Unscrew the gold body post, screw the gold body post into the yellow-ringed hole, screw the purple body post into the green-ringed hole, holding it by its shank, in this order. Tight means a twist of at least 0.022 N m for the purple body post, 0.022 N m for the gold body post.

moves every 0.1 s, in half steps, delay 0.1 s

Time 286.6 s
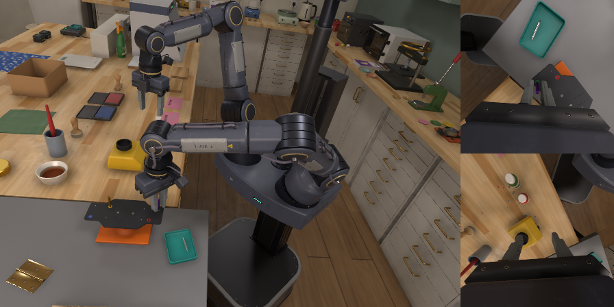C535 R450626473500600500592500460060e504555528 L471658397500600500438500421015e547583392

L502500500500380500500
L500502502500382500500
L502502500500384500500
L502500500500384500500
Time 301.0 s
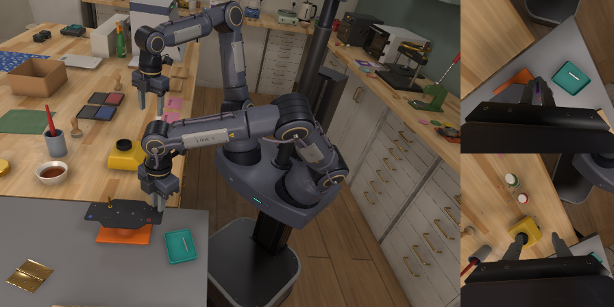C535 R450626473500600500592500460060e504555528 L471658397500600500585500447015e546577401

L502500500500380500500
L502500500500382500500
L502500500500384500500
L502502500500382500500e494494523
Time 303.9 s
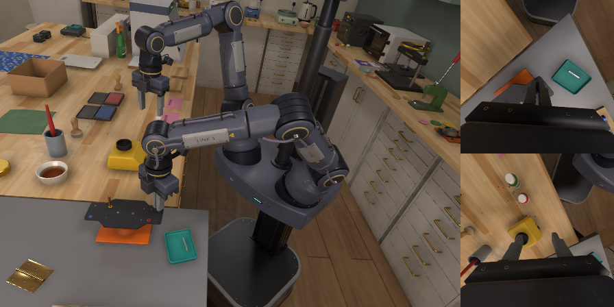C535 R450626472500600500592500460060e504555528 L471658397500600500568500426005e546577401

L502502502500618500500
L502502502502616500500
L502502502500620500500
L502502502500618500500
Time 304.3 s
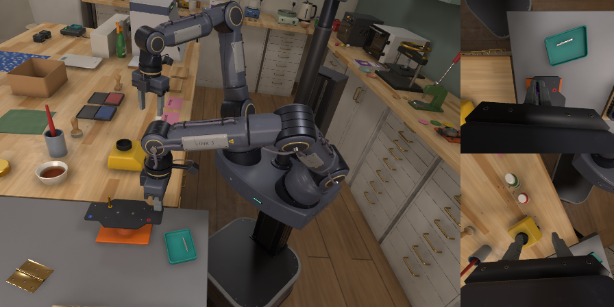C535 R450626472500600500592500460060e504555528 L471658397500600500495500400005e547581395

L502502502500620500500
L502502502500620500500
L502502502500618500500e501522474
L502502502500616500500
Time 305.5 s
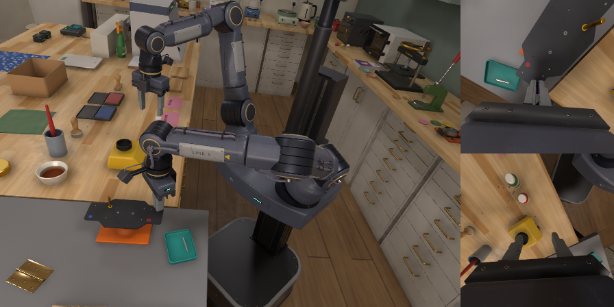C535 R450626472500600500592500460060e504555528 L471658397500600500445500584005e547592383

hold
hold
hold
L502494500500500502506
L502486500500500502512
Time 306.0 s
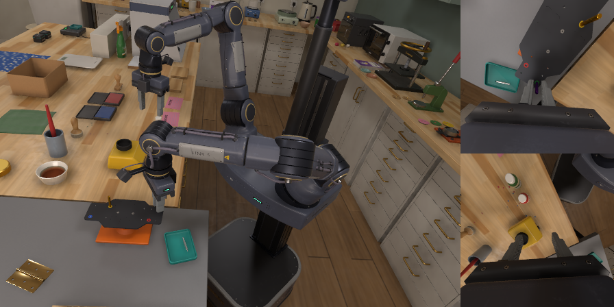C535 R450626473500600500592500460060e504555528 L471658397500600500447500585021e547592383

L502476500
L502466500500500500508
L509456498500498500500
L517452495500494500509
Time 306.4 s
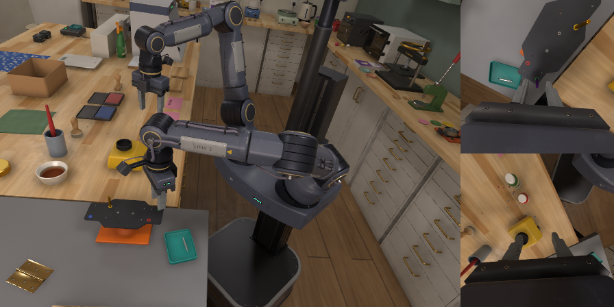C535 R450626473500600500592500460060e504555528 L471652397500600500447500585035e548590384

L535452488500488500500
L550456481500482500509
L568460474500478500500
L581464468500472500507
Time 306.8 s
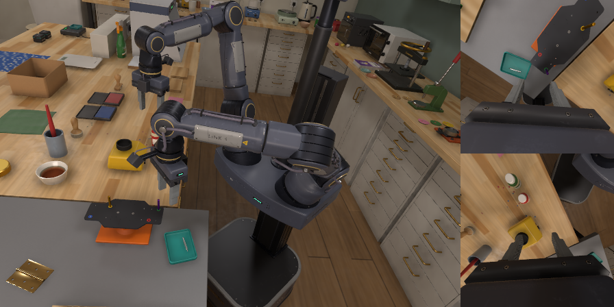C535 R450626473500600500592500460060e504555528 L479642393500600500438500578053e555584383

L585466467500470498500
L586468465500470498500e585468493
L579472470500474500500
L563478477502478500500
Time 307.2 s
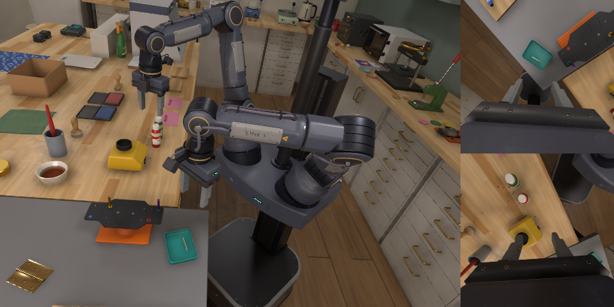C535 R450626473500600500592500460060e504555528 L495635387500600499424500565060e573575381

L544484484500484498500
L530490489500490498500
L515496495
L504500499500498500500
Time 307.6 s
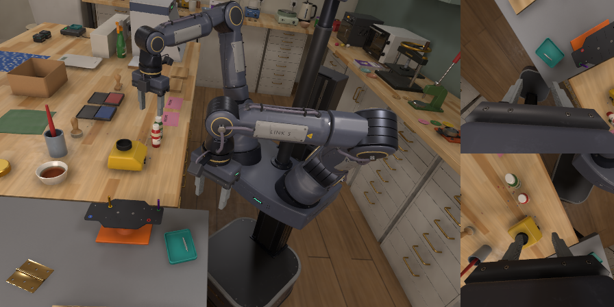C535 R450626473500600500592500460060e504555528 L506631383500600500416500555060e584571383

hold
hold
hold
hold
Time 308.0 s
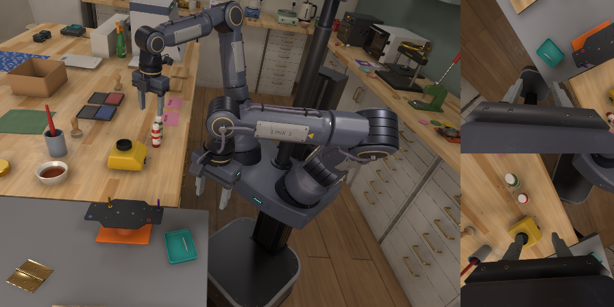C535 R450626472500600500592500460060e504555528 L506631382500600500416500554060e584571383

hold
hold
hold
hold
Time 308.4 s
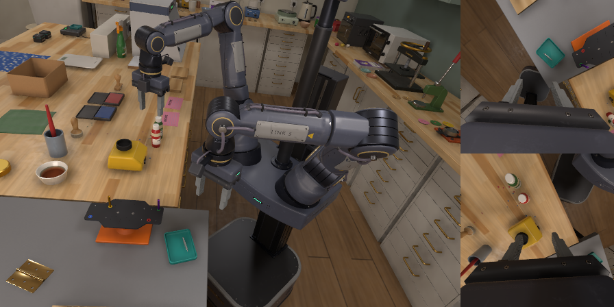C535 R450626472500600500592500460060e504555528 L506631382500600500416500554060e584571383

done
